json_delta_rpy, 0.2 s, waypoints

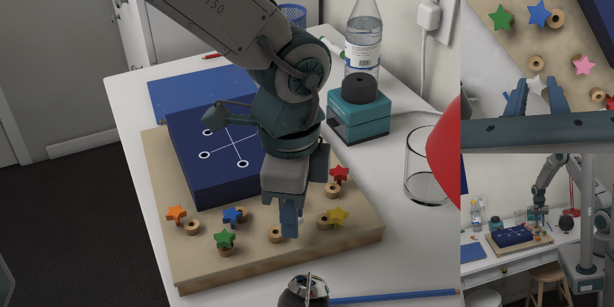R 537 243 73, 0 0 -100, 26 97 0, 26. Camera 499 -233 554, -5 79 -61, 100 -1 -10

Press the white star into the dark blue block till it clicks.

{"arm": {"position": {"x": -1.4, "y": 10.4, "z": 39.0}, "rotation": {"roll": 0.0, "pitch": 0.0, "yaw": 1.2}, "grip": 0.00}}
